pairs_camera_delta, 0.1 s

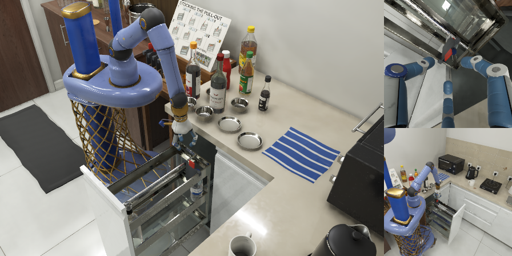R -37 72 1562, 7 76 64, 63 -53 56, 51, tips 0 -33 146, 29 16 146, -29 17 147. Base. Camera 1480, 1 -76 -65

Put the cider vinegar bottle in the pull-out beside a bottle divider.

position x=-10 y=-41 z=-24 rotation rx=+0.3 ry=-2.9 rz=-2.2 grip=+1 thumb thumb_x=+0 thumb_y=+0 thumb_z=+0 index index_x=+0 index_y=+0 index_z=+0 middle middle_x=+0 middle_y=+0 middle_z=+0 | base forward=+0 left=+0 turn_left=+0.0
